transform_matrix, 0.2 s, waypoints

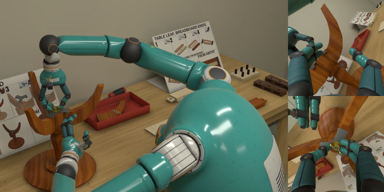R 586 -6 287, 0 -1 -100, 89 45 -1, 21, tips 0 -20 146, 12 19 147, -12 19 147. L 485 7 231, 28 -94 20, -46 -32 -83, 68, tips 0 43 145, 12 -42 147, -12 -42 147. Base. Camera -270 1295 1122, 32 -83 -46, -93 -37 1
right matrix: -0.449 0.893 -0.003 0.586 0.893 0.449 -0.008 -0.006 -0.006 -0.006 -1.000 0.287; gripper: 0.021; thumb: 0.000 -0.020 0.146; index: 0.012 0.019 0.147; middle: -0.012 0.019 0.147
left matrix: -0.842 -0.458 0.284 0.485 -0.145 -0.316 -0.938 0.007 0.519 -0.831 0.200 0.231; gripper: 0.068; thumb: 0.000 0.043 0.145; index: 0.012 -0.042 0.147; middle: -0.012 -0.042 0.147
base: 0.000 0.000 0.000

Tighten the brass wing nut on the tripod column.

right matrix: -0.418 0.908 -0.003 0.587 0.908 0.418 -0.008 -0.006 -0.006 -0.006 -1.000 0.287; thumb: 0.000 -0.019 0.146; middle: -0.012 0.018 0.147
left matrix: -0.843 -0.457 0.284 0.485 -0.145 -0.317 -0.937 0.007 0.519 -0.831 0.201 0.231; gripper: 0.069
